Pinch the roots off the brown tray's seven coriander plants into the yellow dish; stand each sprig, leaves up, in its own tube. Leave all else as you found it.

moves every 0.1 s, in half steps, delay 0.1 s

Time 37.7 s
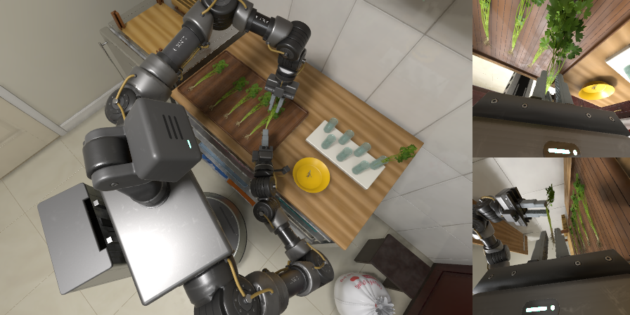C568 R533700360507500600500600500014e566704239 L542699382486593467592500460018e492614412

hold
hold
R501498498500500500497
hold
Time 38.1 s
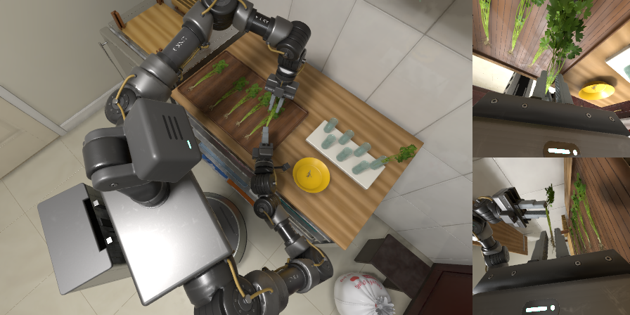C568 R533701362507500600500600500014e565704241 L542699382486593467592500460018e492614412

R500500500500500500497
hold
R498500499500500500497
hold
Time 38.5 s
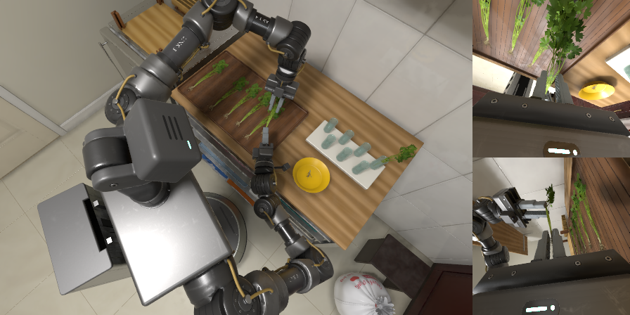C568 R533700362507500600500600500007e565704241 L542699382486593467592500460018e492614412

hold
hold
R498500493 L503500503
R495500485500500500507 L506498507
R495502468496500494500 L519494511505506498500
